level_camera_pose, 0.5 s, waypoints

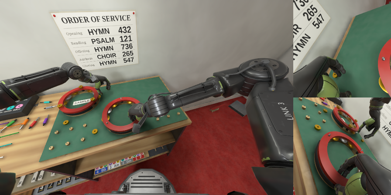R -51 459 273, 0 100 4, -80 -2 59, 21, tips 15 29 124, 23 65 125, 6 65 125, -10 43 56, -22 42 51. L -277 431 484, 0 100 0, -43 0 -90, 44, tips 15 -18 124, 24 -76 125, 7 -76 125, -9 -40 66, -21 -39 60. Base. Head 0 46. Camera 516, 0 72 70, 100 0 0
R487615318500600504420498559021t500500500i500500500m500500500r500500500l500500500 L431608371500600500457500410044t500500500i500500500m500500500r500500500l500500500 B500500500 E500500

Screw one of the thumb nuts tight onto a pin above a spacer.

R487615318500600504419498559006t500517495i499492498m499491496l501500500 L425614392499600498484498401044
